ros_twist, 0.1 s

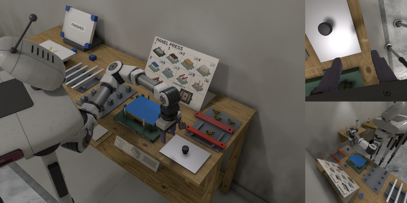R 582 -188 128, 0 0 -100, -97 -24 0, 52. Base. Camera 68 -842 1029, 42 64 -65, 83 -56 -1

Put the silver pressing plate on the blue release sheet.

twist: {linear: {x: 0.000, y: 0.000, z: 0.000}, angular: {x: 0.00, y: 0.00, z: 0.00}}
gripper: {position: 0.052}
cmd_vel: {linear: {x: 0.157, y: -0.134}, angular: {z: 0.10}}
